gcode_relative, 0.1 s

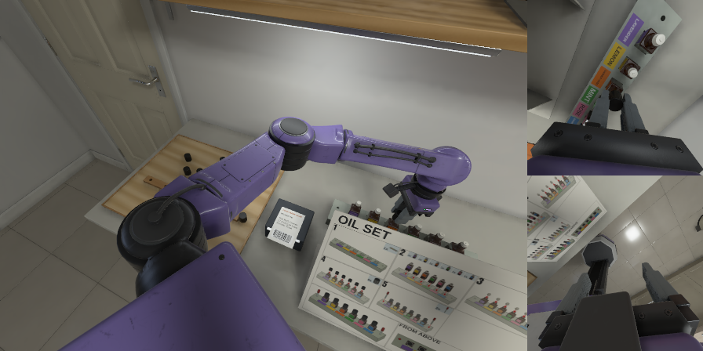R 308 -279 1242, 0 0 -100, 0 -100 0, 94. L 600 91 976, 0 0 -100, 65 76 0, 24. Base. Head 53 50. Camera 94 62 1538, 39 51 -76, 80 -60 0

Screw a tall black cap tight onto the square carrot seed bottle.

T2 G91 G1 X1.2 Y-0.4 Z-0.1 A-0.2 B0.1 C9.8 S14.0
